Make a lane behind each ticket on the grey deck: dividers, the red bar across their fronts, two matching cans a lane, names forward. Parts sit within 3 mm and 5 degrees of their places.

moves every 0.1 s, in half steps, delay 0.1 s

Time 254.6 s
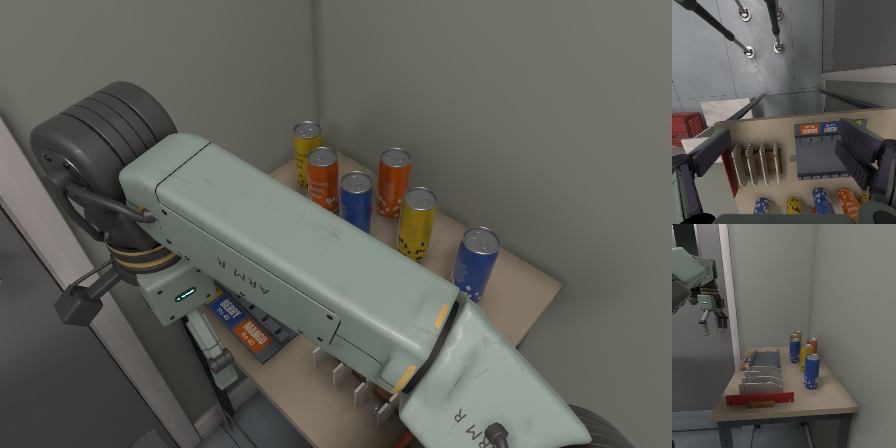C546 R462608313500600500434500575120e534574266

hold
B503503500
B512510500
B523520501
B532528501
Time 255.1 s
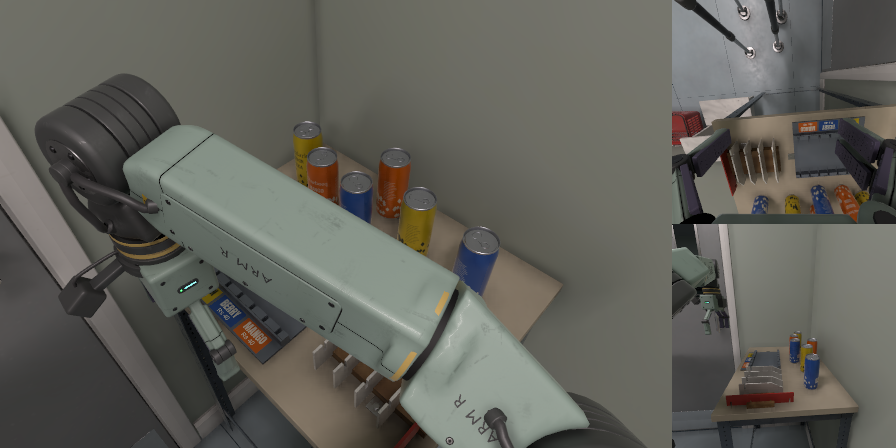C546 R462608316500600501434500575120e534574268

B537533501
B536532501
B531527501
B522519500
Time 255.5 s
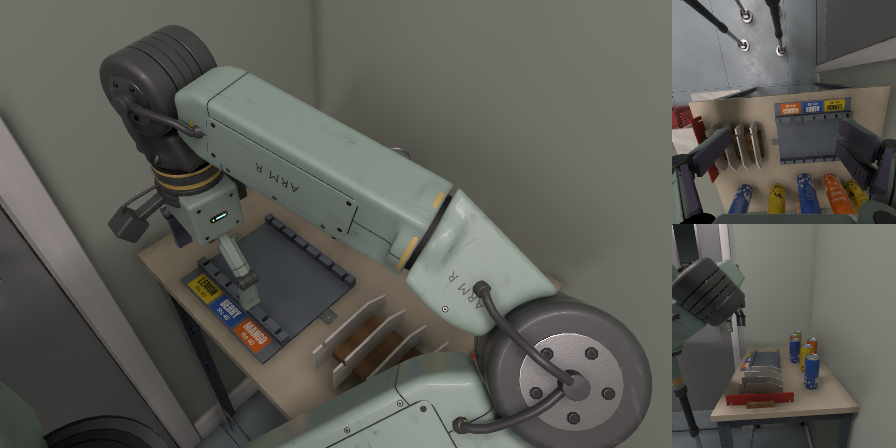C546 R464608337500600500434500575120e537574288

B511510500
hold
hold
hold
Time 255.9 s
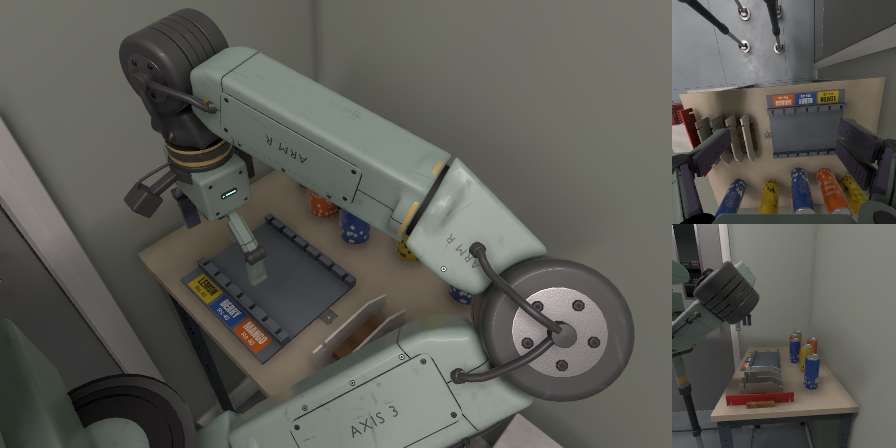C546 R465608343500600500434500575120e538574297

hold
hold
hold
R514510500500500500460
R532520501500498500460
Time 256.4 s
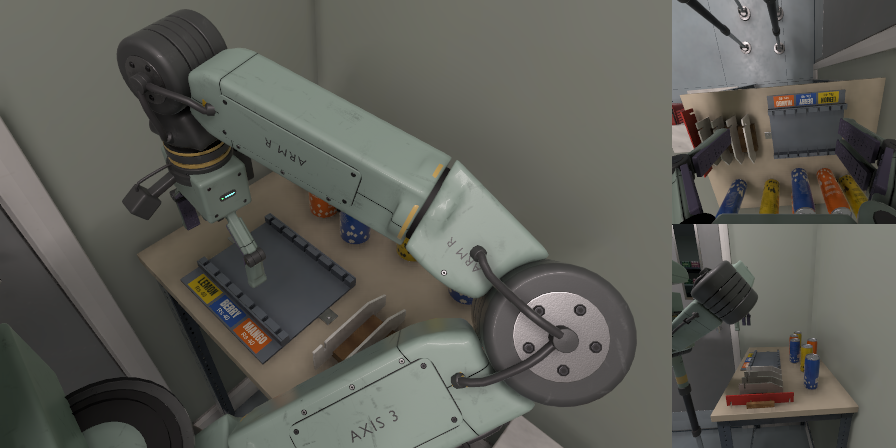C546 R465608343500600500434500575120e538574296

R556536503500496500460e528544464
R576546504500494500460e526534435
R585552503500494500460e522520414
R587554501500494500460e515518415
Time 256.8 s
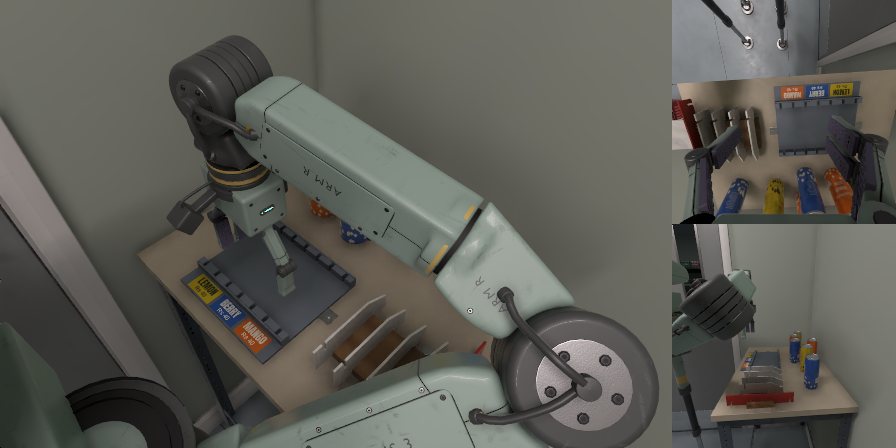C546 R476615343500600500432500573097e542581288

R587556503500494500460e510518421
R585554503500496498460e505514432
R572552503500496498460e506522448
R558548503502496498460e507534467
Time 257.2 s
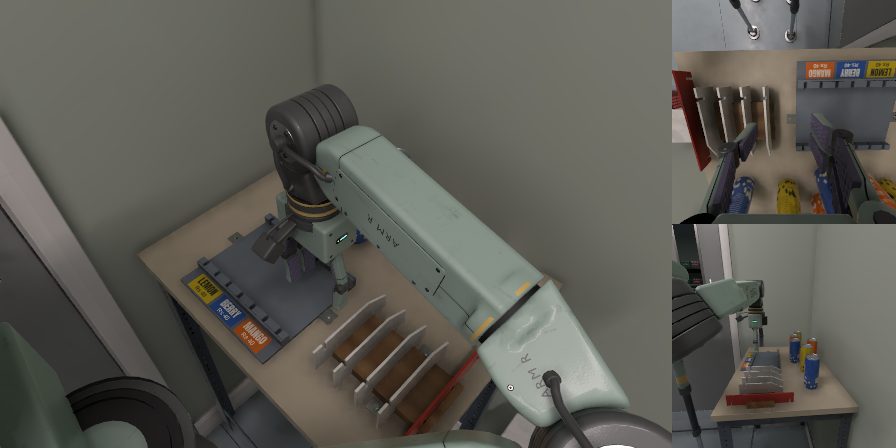C546 R495627344499600499429500570061e545585271

R540540502502498498464
R520526501500498498500
R506512499
hold
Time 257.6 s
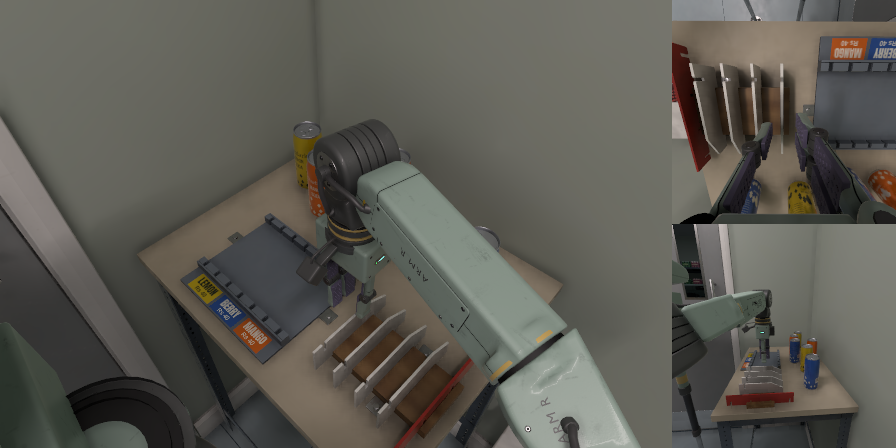C546 R504636344500600500427500569024e546591266

R500500500
hold
R500502500
R500516498
R499532496500502500500
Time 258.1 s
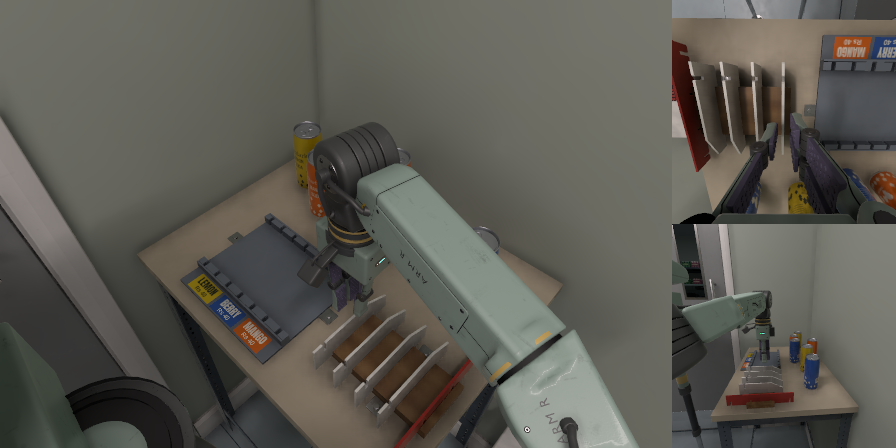C546 R504636344500600500427500569016e546592266

R497542495
R498544498
R500536500
R500522500
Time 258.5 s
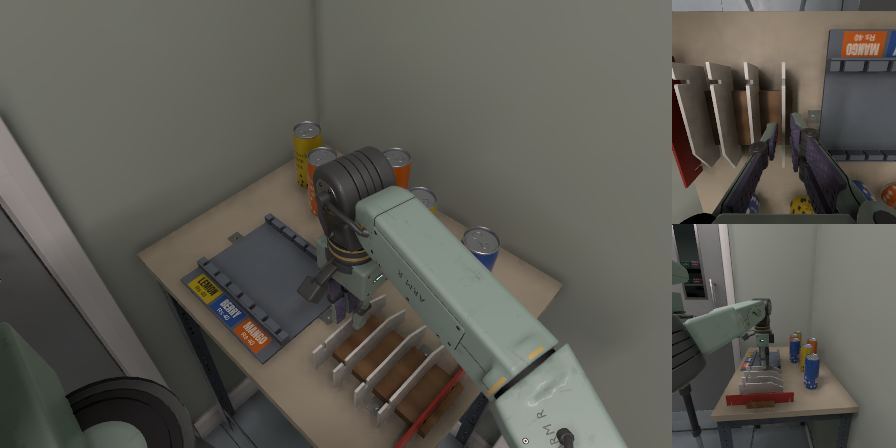C546 R504645343500600500428500569016e547596265

hold
R500502500
R500500500500500500484
hold
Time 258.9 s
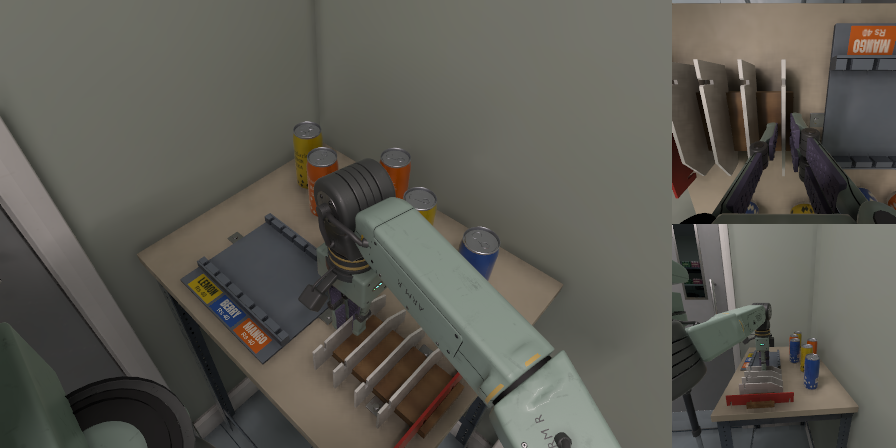C546 R504648343500600500428500569015e547597265

hold
hold
hold
hold
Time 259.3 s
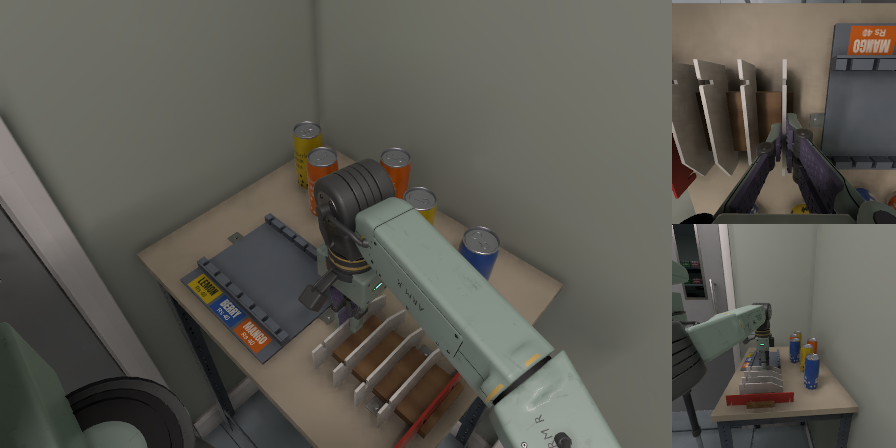C546 R504648343500600500428500569004e547597265

R500496500
R500480500
R500462502
R493450505
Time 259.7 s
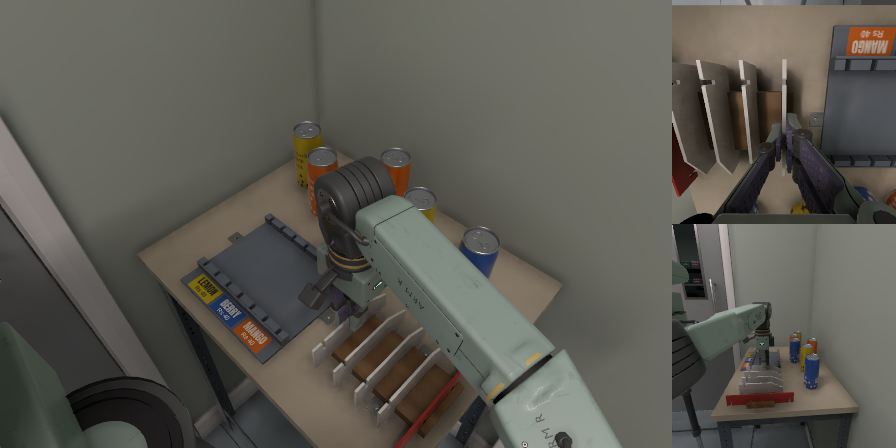C546 R504646343500600500428500569003e547596265

R484450514
R462462537
R438480559
R422492571
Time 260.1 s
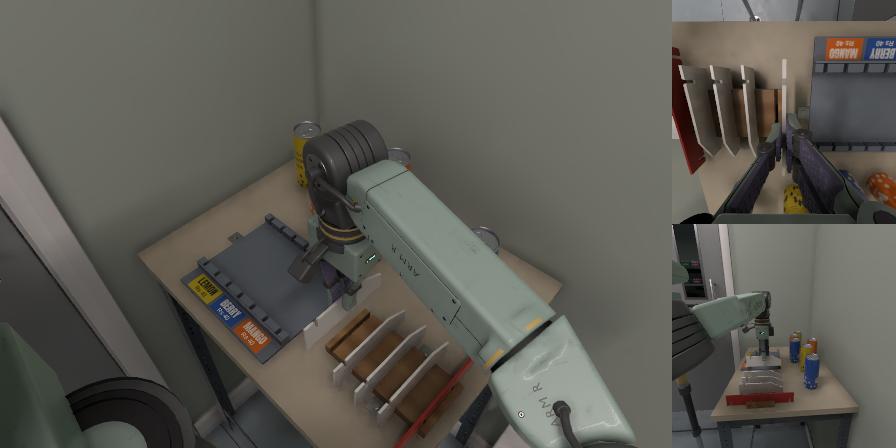C546 R500636347500600500428500569003e546590271

R418498572
R422500573
R421500575
R420500572
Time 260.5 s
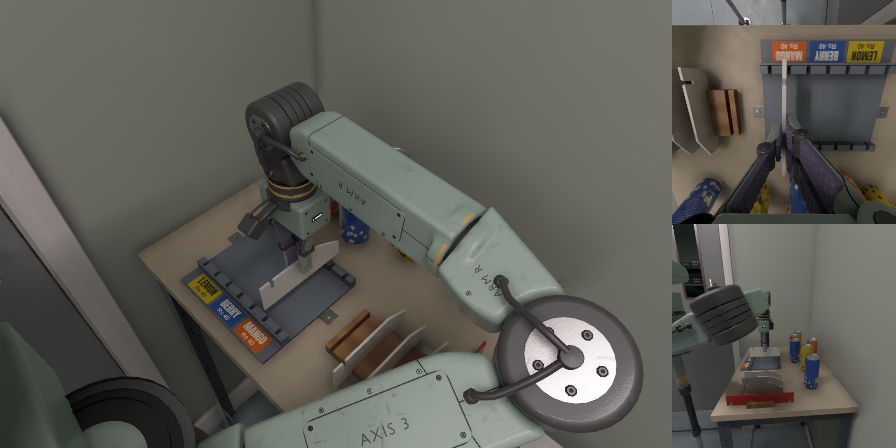C546 R483635363501600499428501569003e542584296

R420500572
R419502574
R422508571
R434522560
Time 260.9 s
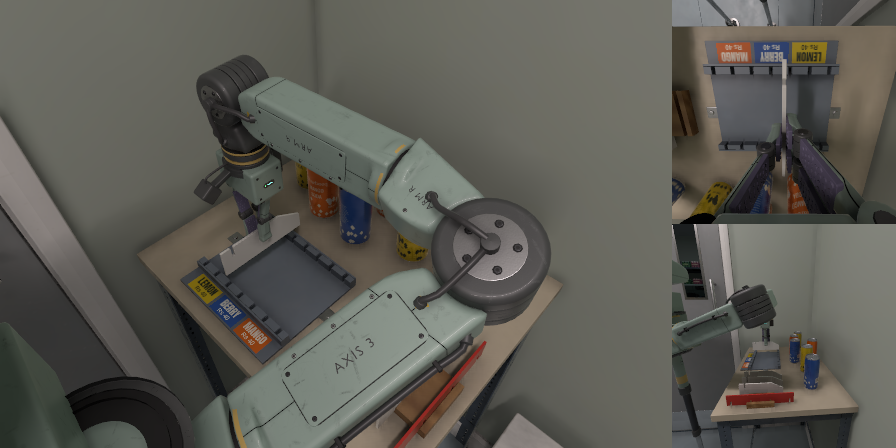C546 R465635379501600499428501569003e531580318

R450534549
R473534528
R490526511
R498516502
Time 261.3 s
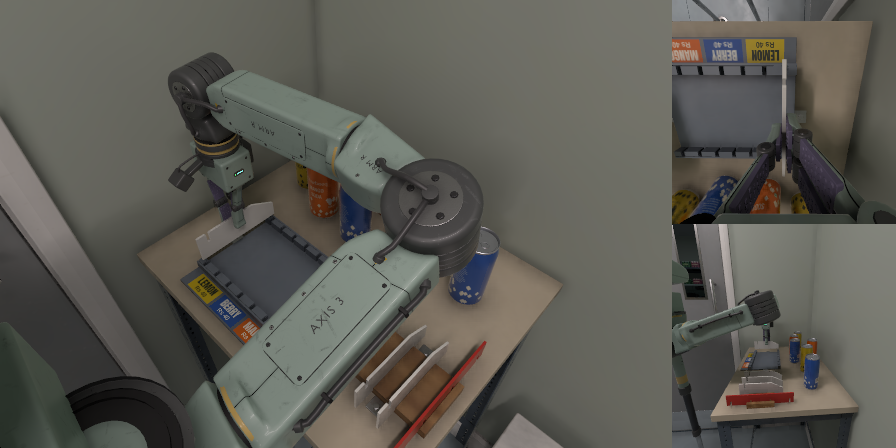C546 R454641389501600499428501569003e522582331

hold
hold
hold
R502500498
R502504498
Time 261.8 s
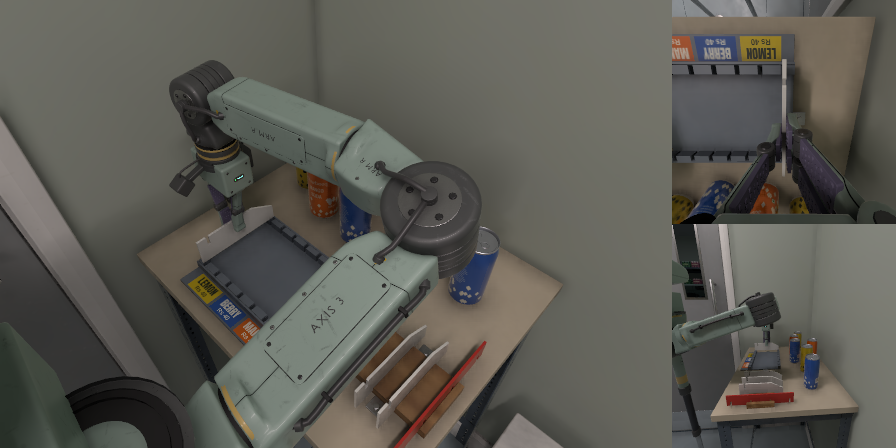C546 R454643389500600500428500569003e523583331

R502508498
R502512500
R500512500
R500512498
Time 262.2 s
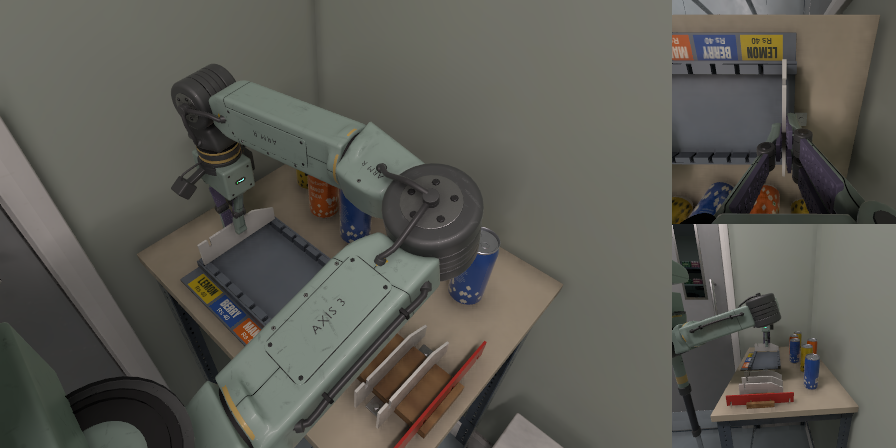C546 R454644389500600500428500569003e523584331

R500514500500500502500
R502512500
R500510500500500500510
R500508500
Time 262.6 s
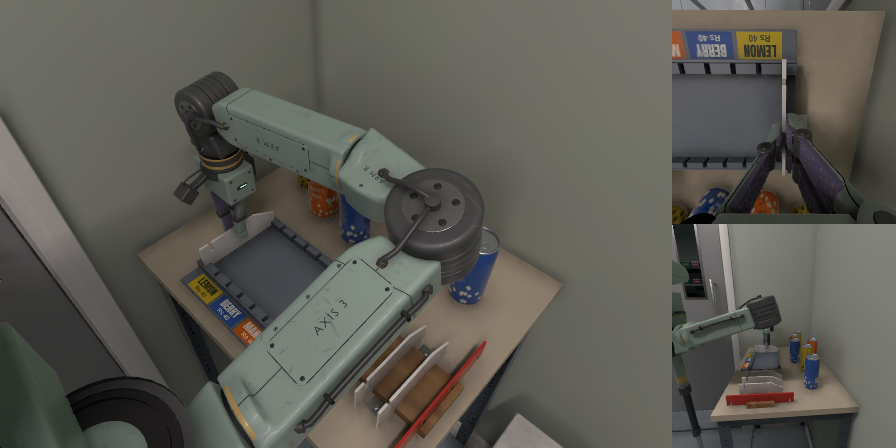C546 R454647389499600500428499569003e524586331

hold
hold
hold
hold
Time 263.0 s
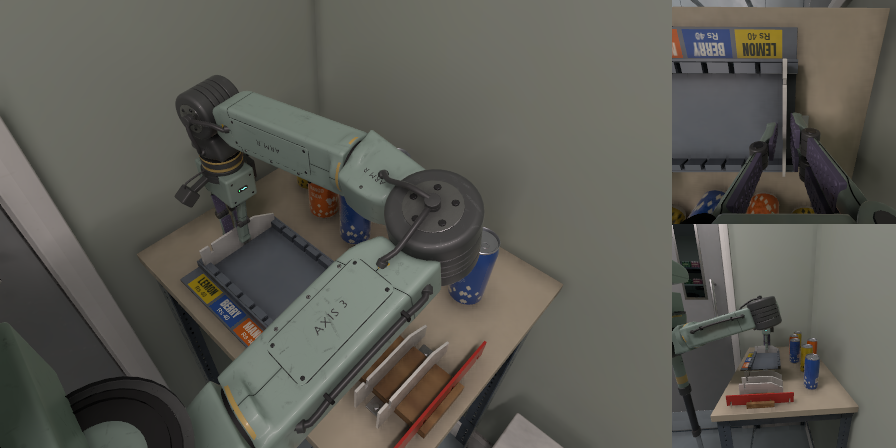C546 R454648389500600500428500569016e524586331

hold
hold
hold
hold
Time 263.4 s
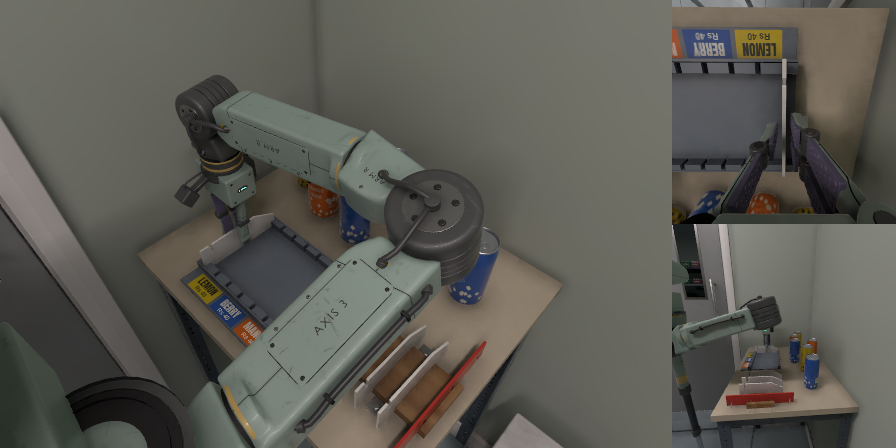C546 R454648389500600500428500569016e524586331

hold
hold
hold
hold
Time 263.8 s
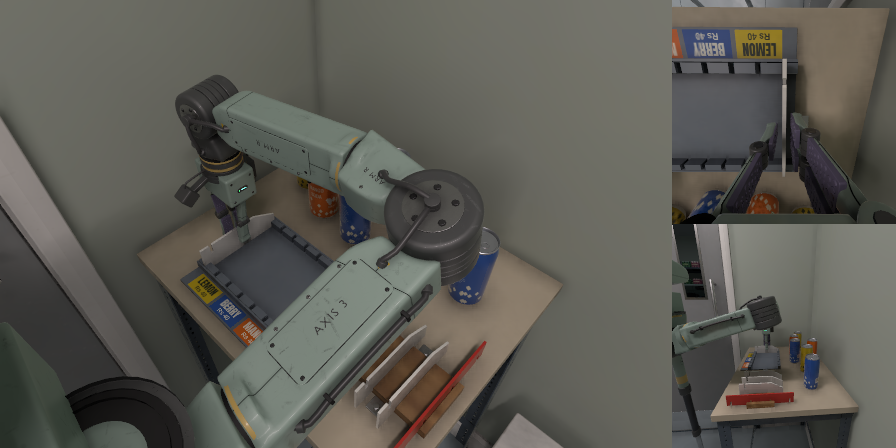C546 R454648389500600500428500569016e524586331

hold
hold
R500482500
R500462498
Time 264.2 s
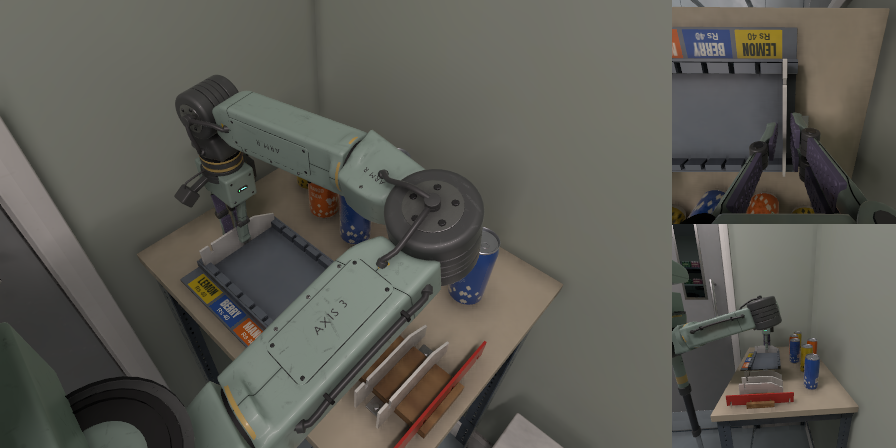C546 R454648389500600500428500569016e524586331

R503444496
R509440491e499464482
R533452471e521472459
R557470448
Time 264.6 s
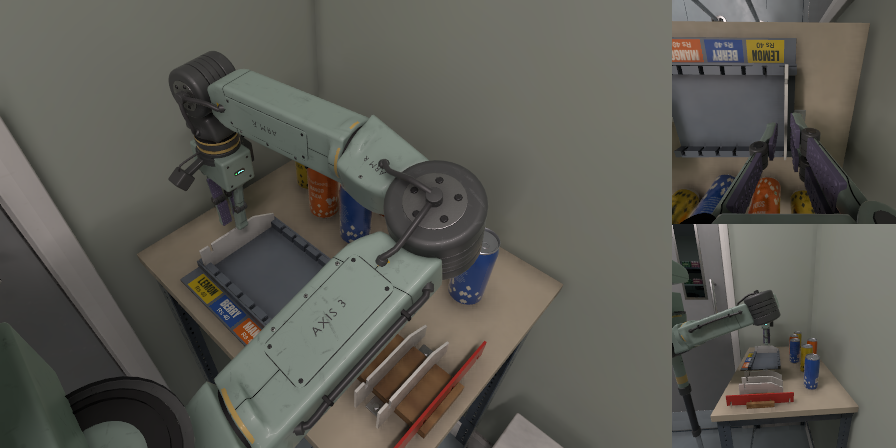C546 R455637388500600500428499569016e523581329

R571488434
R576498431
R578500427
R578500427
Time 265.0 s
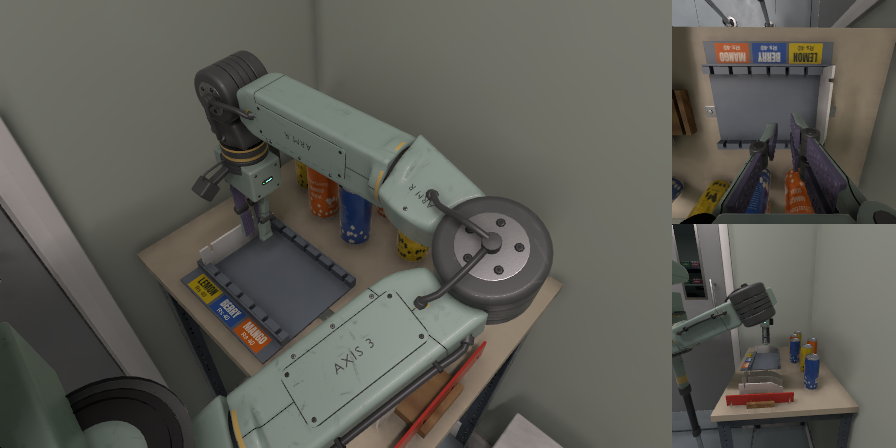C546 R469633375500600501428499569016e534580312

R578500427
R578502427
R576502431
R576502429
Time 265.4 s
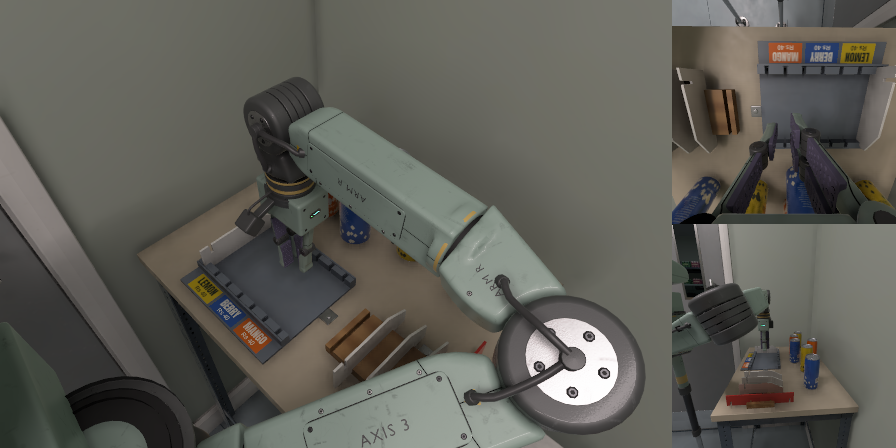C546 R486633359499600501428499569016e543584290

R578502427
R576506429498500498500e497506390
R566516438e486490397
R557524448e487504415
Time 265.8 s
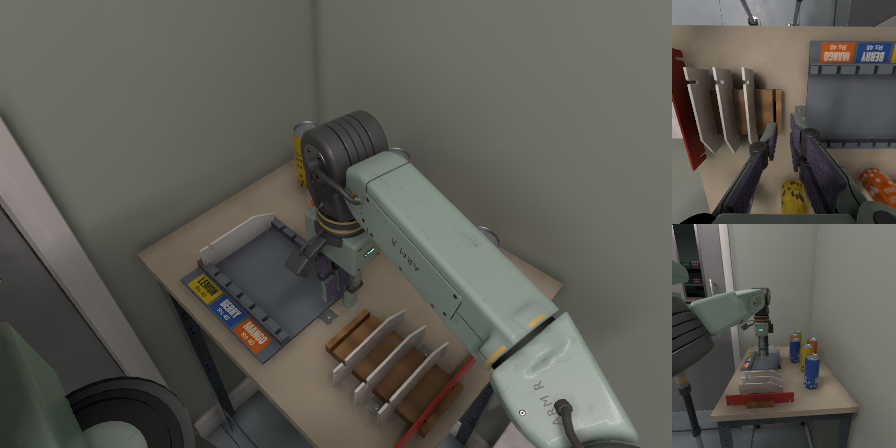C546 R502634344500600501428499569016e546589266

R536526467
R516524486
R505516497
hold
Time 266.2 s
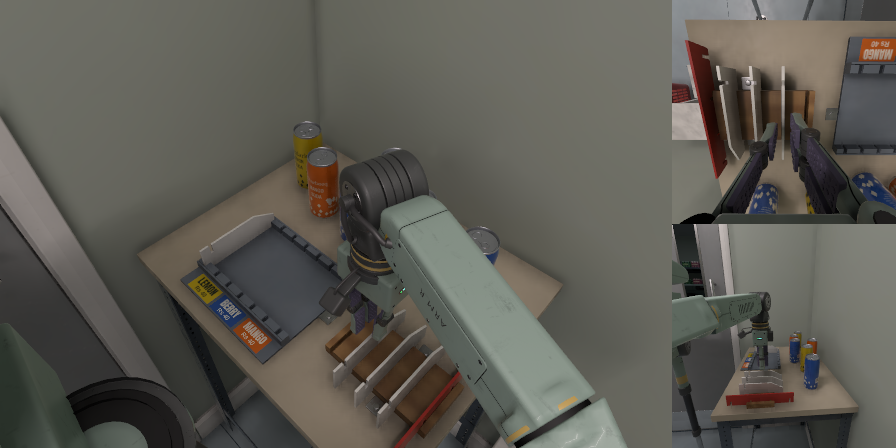C546 R511639336500600501428500569016e544592253

hold
hold
R500520500
R500538500
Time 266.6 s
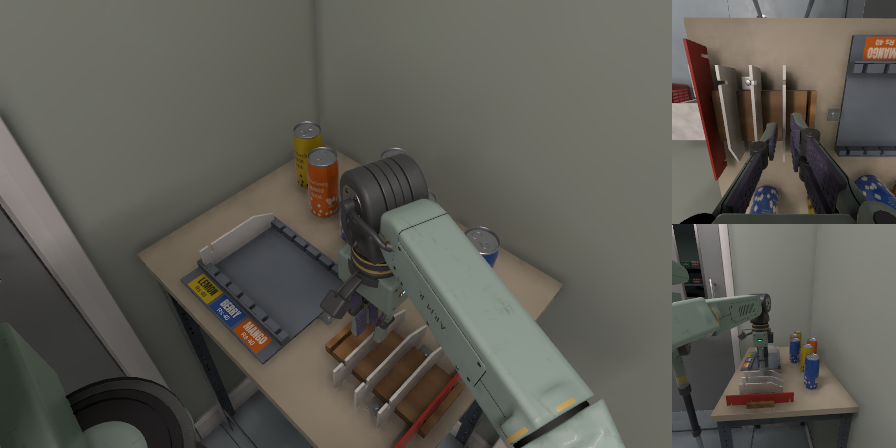C546 R511640336500600500428500569016e544592253

R500538502
R500528502
R500514500500498500500
hold
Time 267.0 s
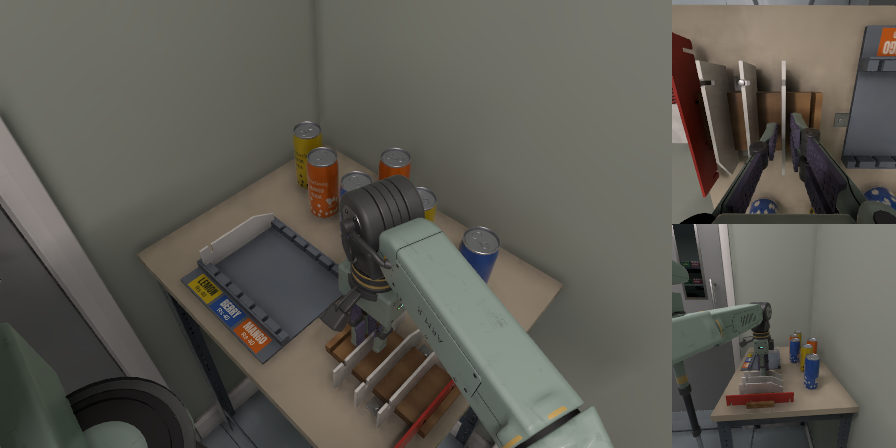C546 R511647336500600500427500569016e545595253

hold
R500500500500500500484
hold
hold
hold
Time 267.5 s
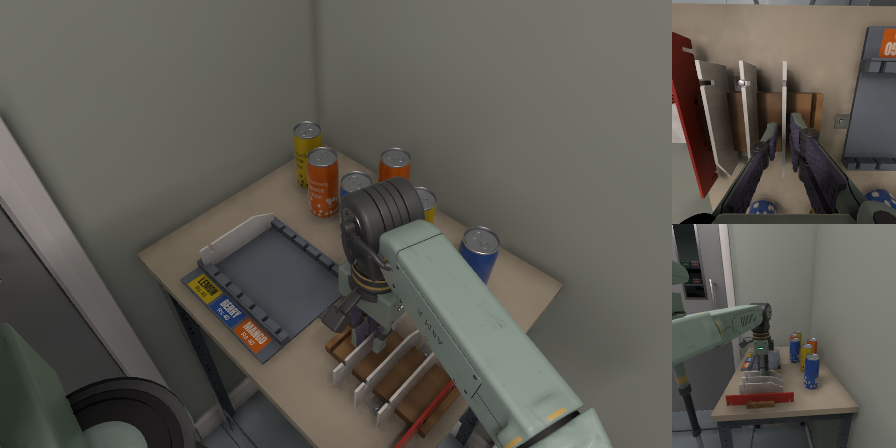C546 R511648336500600500427500568012e545596253

hold
hold
R500498500
R502482500
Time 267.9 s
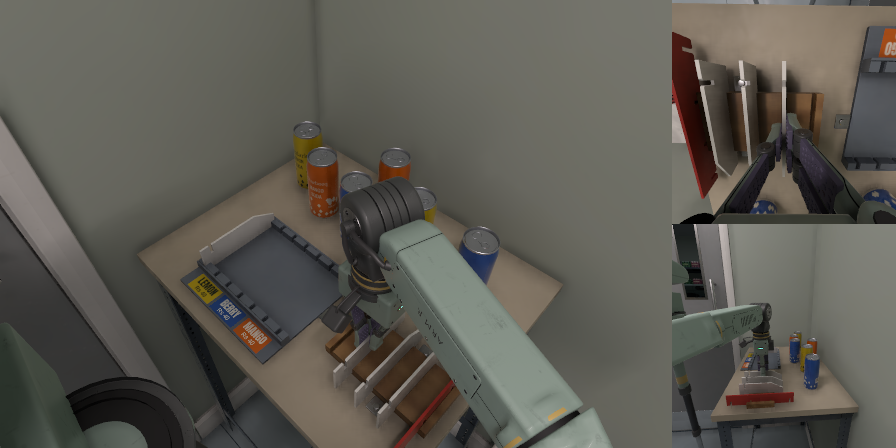C546 R511648336500600500427500568003e545596253

R500464502
R495452503
R491450509
R469462530
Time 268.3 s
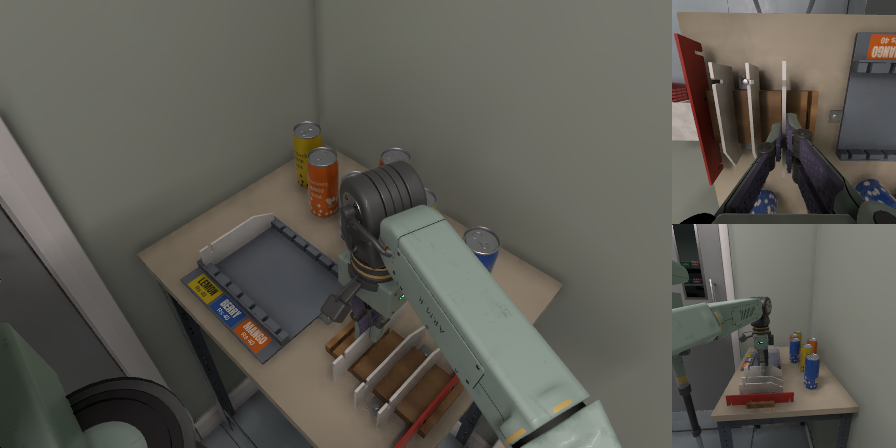C546 R511641336500600500427500568003e544592254

R443476552
R429490566
R427496567
R425498567
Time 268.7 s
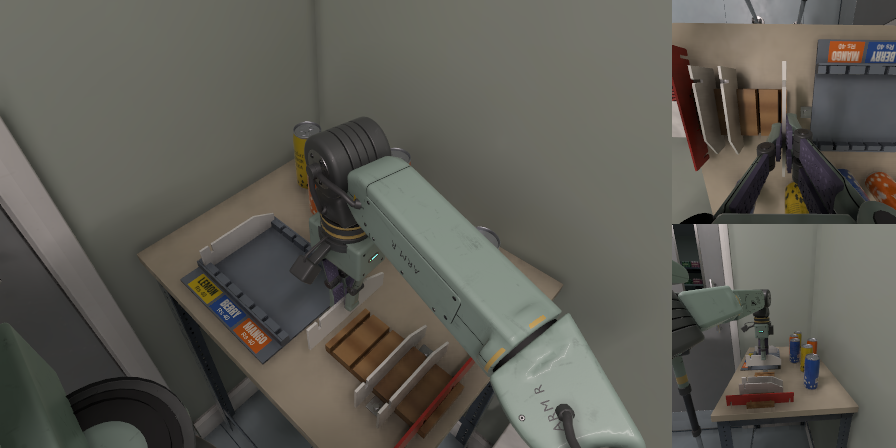C546 R500635346501600500427501568003e545585269

R422500571e482470604
R424500569e474472601
R424500569e475500607
R424504569e474522611
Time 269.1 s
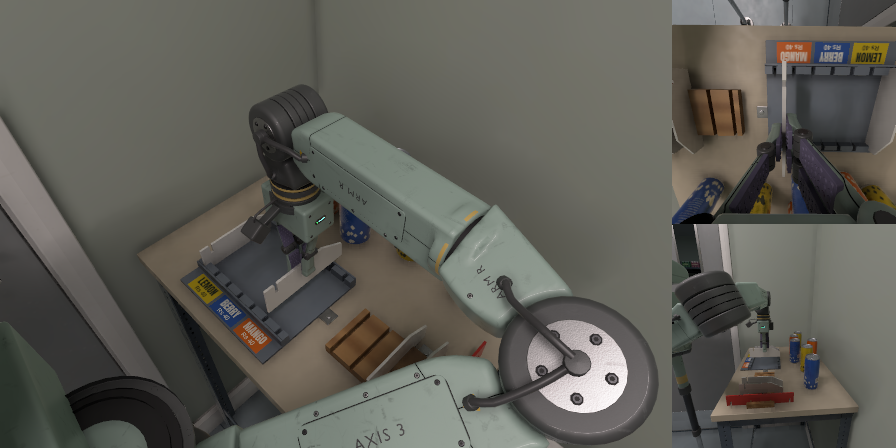C546 R484635361501600499427501568003e541579292

R429512566e468518600
R441522555e468508578
R457532540
R478532521
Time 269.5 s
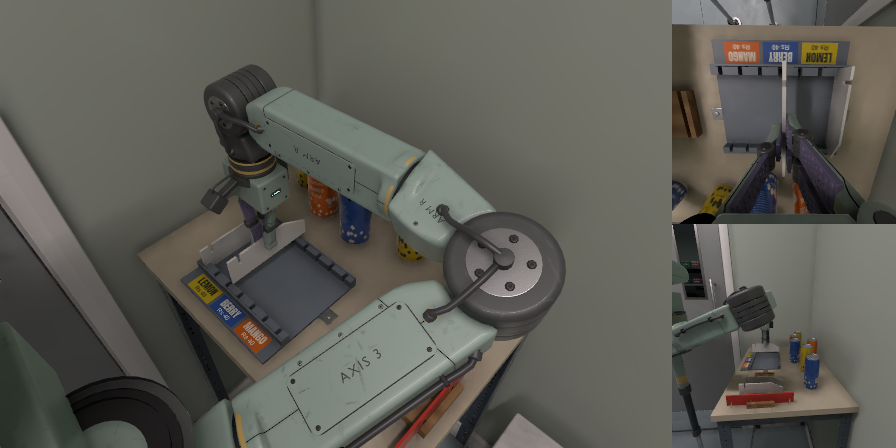C546 R468637375501600499427501568003e534582314

R491526509
R498512502
hold
hold
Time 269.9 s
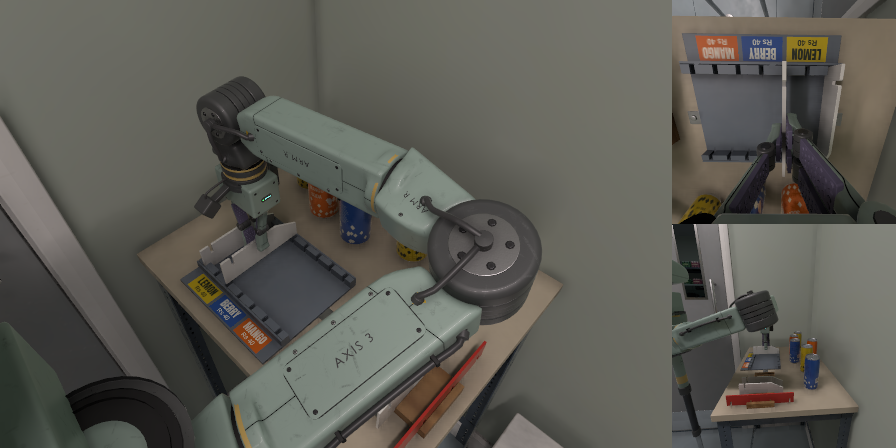C546 R465643378500600500427500568003e533584318

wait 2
R500502500
R500506500498502500500
R500510500
R500510500
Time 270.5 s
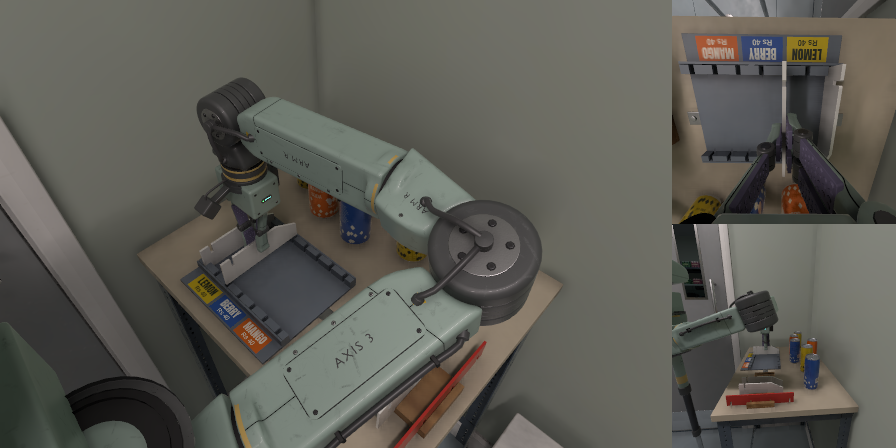C546 R465643378500600500427500569003e533584318

R500510498
R500512498
R502512500
R502512500
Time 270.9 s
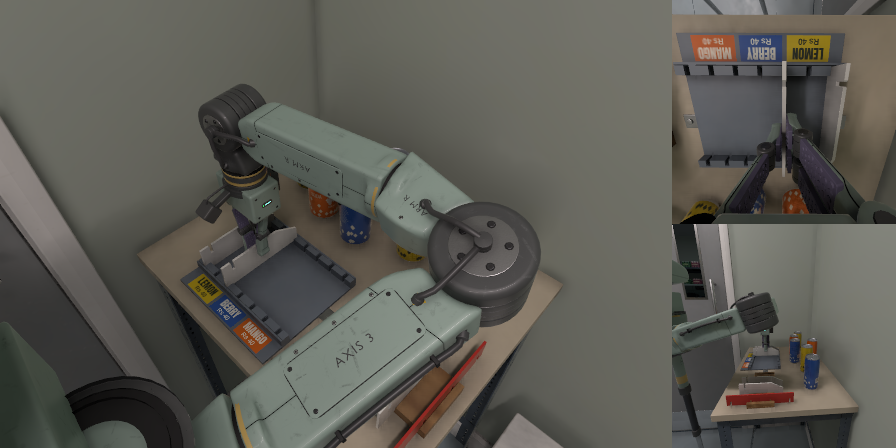C546 R465646378500600499428500569003e533585318

R500512500500500500510
R500508500
R500504500
hold
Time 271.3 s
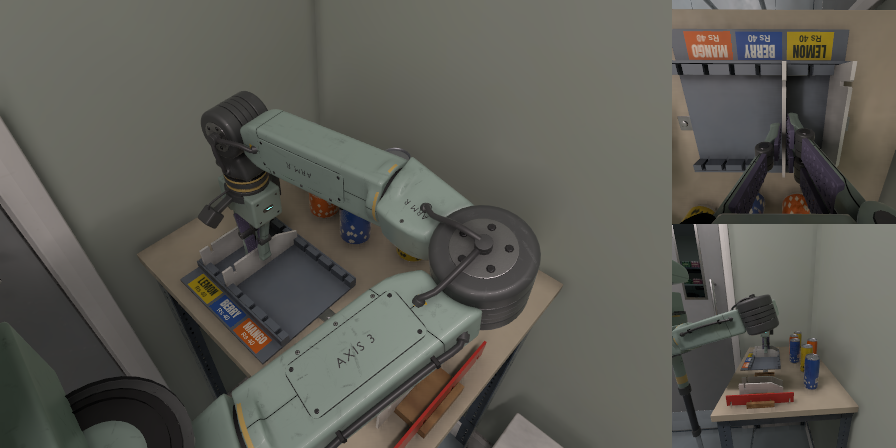C546 R465648378500600500428500569010e533586318

hold
hold
R500480500
R502458498
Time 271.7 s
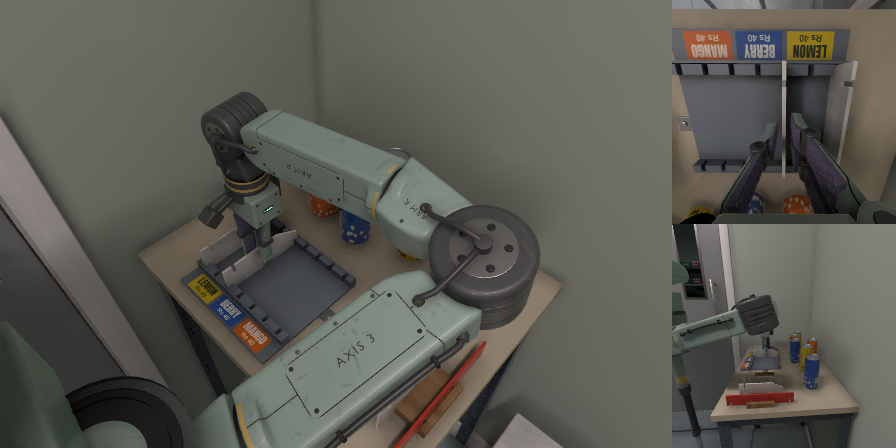C546 R465648378500600499428500569016e533586318

R507444495
R514442486
R538458463
R564476441
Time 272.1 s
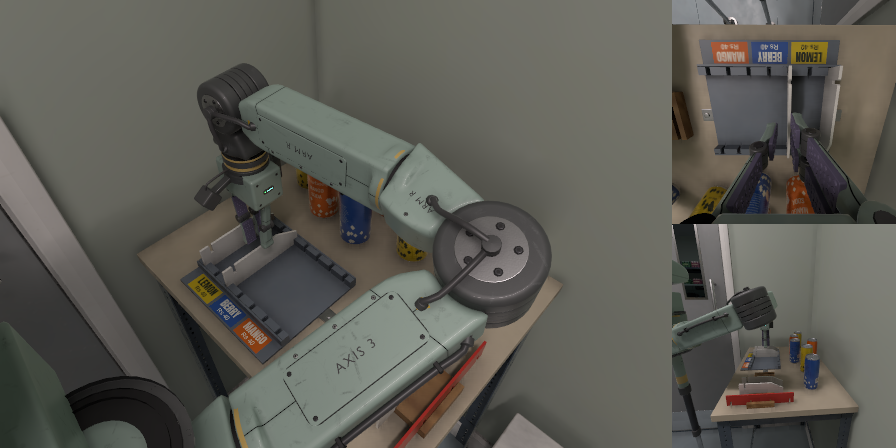C546 R468636376500600500428500569016e533582315

R580490430
R583498424
R581502424
R582502426
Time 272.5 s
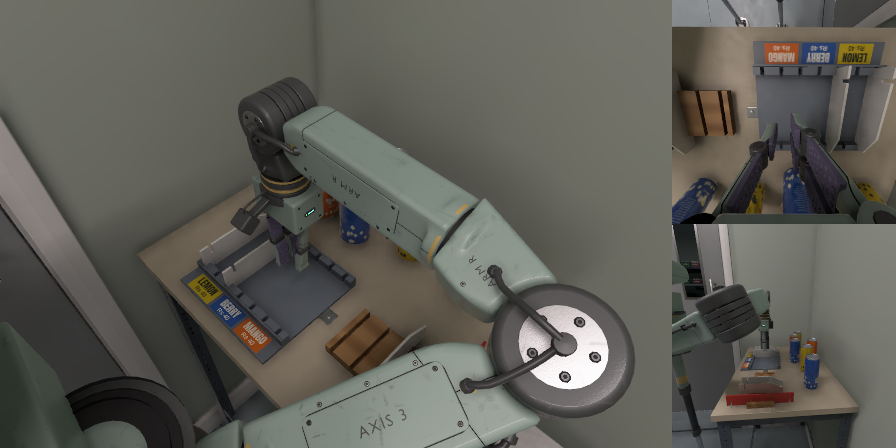C546 R485634360500600500428500569016e542584295

R580500428
R582500426
R581502426e497510378
R581504426e483494376
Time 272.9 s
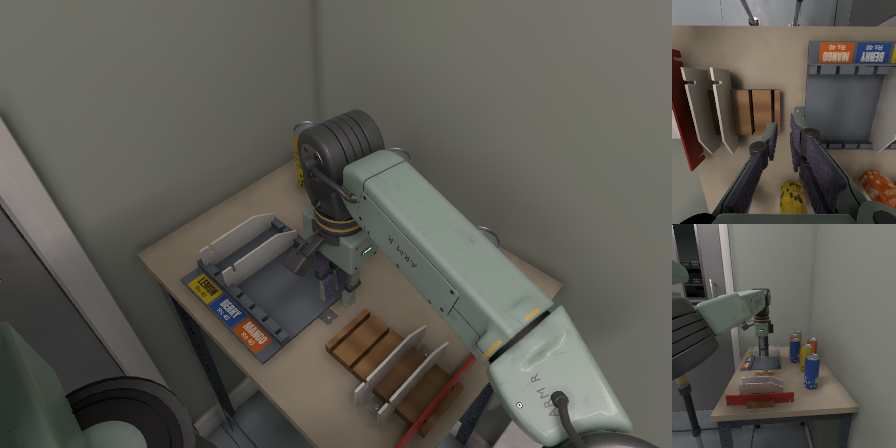C546 R502634344500600500428499569016e546590270

R576512431e481506390
R564520443500500500500e478508409
R542524464e477490438
R519522481e485488467
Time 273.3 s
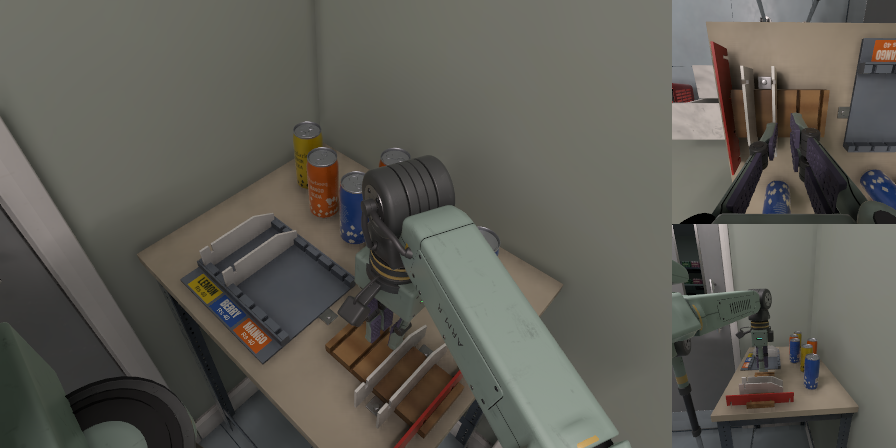C546 R517637331499600501428499569016e542591246

R505514493
hold
hold
hold
R500520502
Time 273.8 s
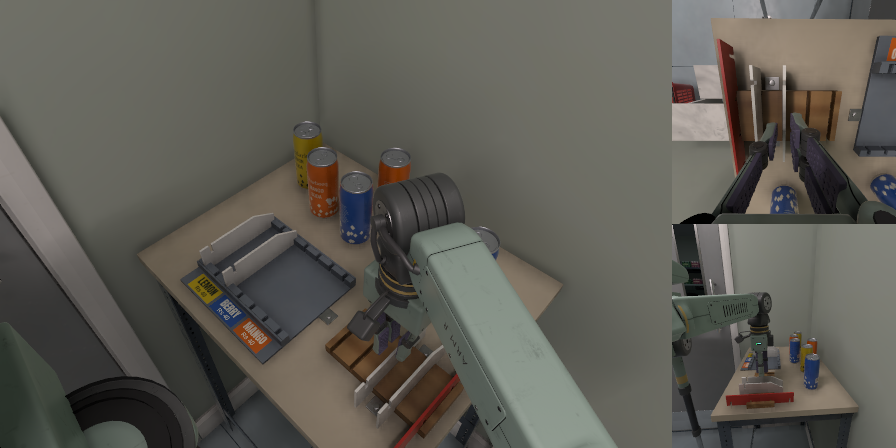C546 R518640329500600500428500569016e540590242

R502540502
R500540500
R500530500500500498500
R500514500
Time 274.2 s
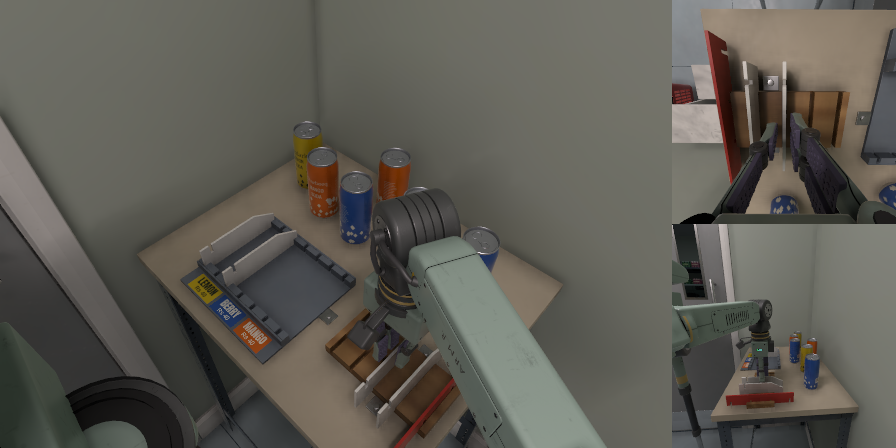C546 R518646329500600500427500569016e541593242

hold
hold
R500500500500500500484
hold
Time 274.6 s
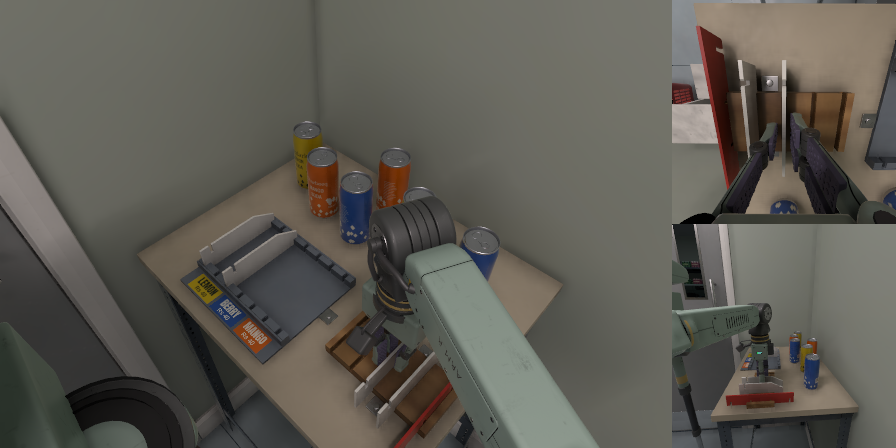C546 R518648329501600500428500569016e541594242

hold
hold
hold
hold
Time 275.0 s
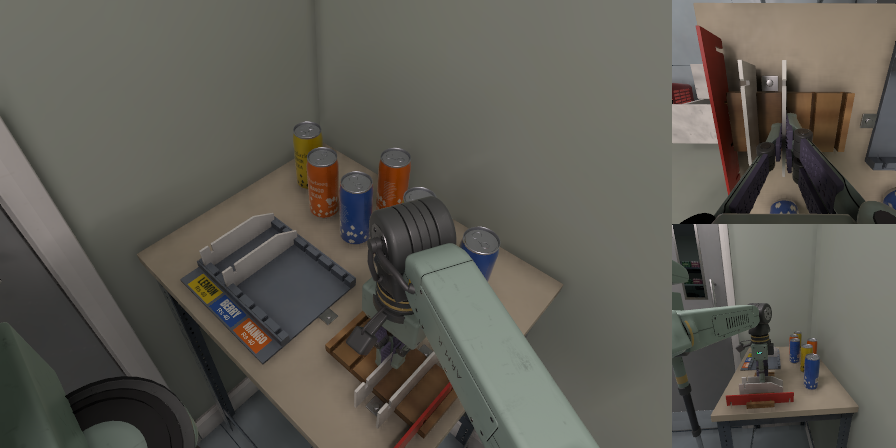C546 R518648329501600500428500569003e541594242

R500488500
R500470500
R497454504
R493448509
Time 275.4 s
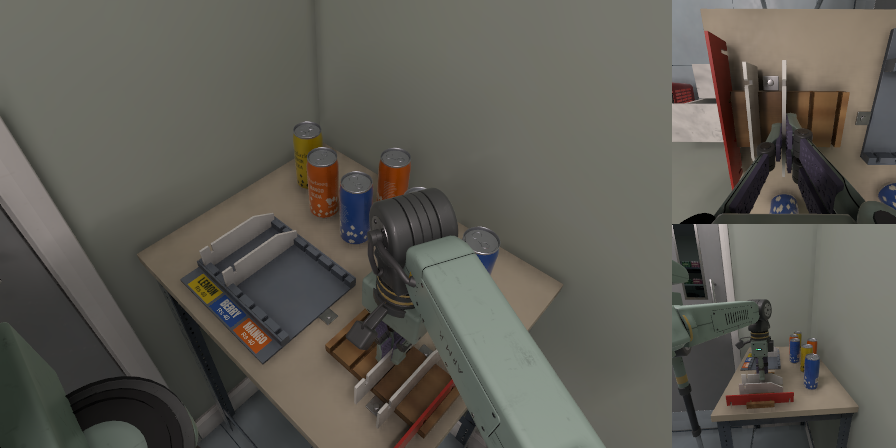C546 R518644329501600500428500569003e541592242

R474456524
R448470547
R429486566
R422496573e506458606
